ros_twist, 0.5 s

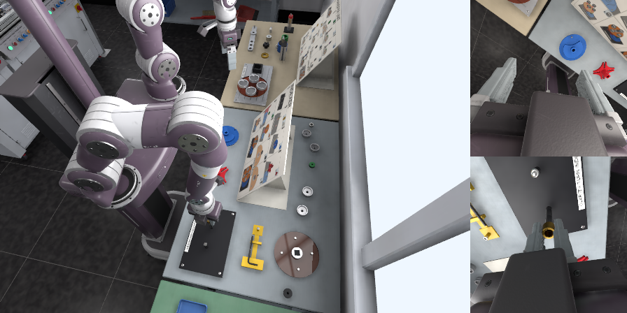R 275 -153 897, 1 0 -100, -100 9 -1, 19. L 228 399 1122, 1 0 -100, 45 -89 0, 94. Base. Camera 448 -421 1737, -14 53 -84, 98 21 -3

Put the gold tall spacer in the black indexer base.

right_twist: {linear: {x: 0.000, y: -0.001, z: -0.136}, angular: {x: 0.00, y: 0.00, z: 0.00}}
right_gripper: {position: 0.000}
left_twist: {linear: {x: 0.001, y: 0.000, z: 0.000}, angular: {x: 0.00, y: 0.00, z: 0.00}}
left_gripper: {position: 0.094}
cmd_vel: {linear: {x: 0.000, y: 0.000}, angular: {z: 0.000}}
